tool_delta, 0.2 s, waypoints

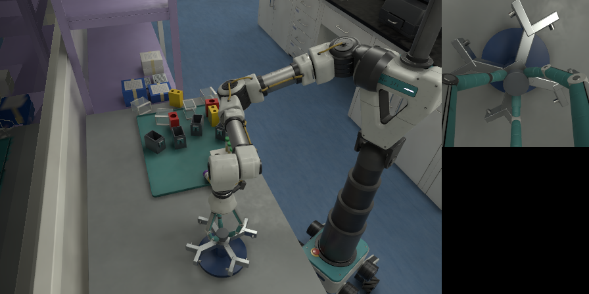R 13 928 628, 1 100 0, 24 0 -97, 32, tips 0 -21 198, 21 9 199, -20 13 198. Base. Camera 1054, 1 66 75, 100 -1 0

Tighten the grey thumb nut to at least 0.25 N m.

R497503498499500569509t500538484i448479472m544468475 B500500500
